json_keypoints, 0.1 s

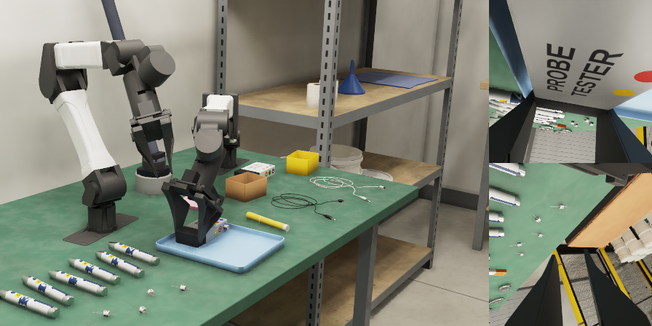R 270 -368 190, 53 -34 -78, 76 61 25, 26. L 283 -284 26, -5 -63 -77, 100 -7 -1, 56. Camera 983 -1456 582, -42 86 -28, 89 45 3
{"right": {"points": [206.9, -327.5, 284.0, 252.4, -381.9, 184.4, 287.4, -353.8, 195.9]}, "left": {"points": [289.4, -208.2, 119.0, 320.9, -286.8, 26.0, 245.4, -281.8, 26.9]}}

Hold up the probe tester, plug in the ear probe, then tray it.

{"right": {"points": [207.0, -327.5, 283.9, 252.6, -381.9, 184.4, 287.6, -353.7, 195.8]}, "left": {"points": [289.5, -208.1, 118.9, 316.0, -286.4, 26.0, 250.4, -282.1, 26.9]}}
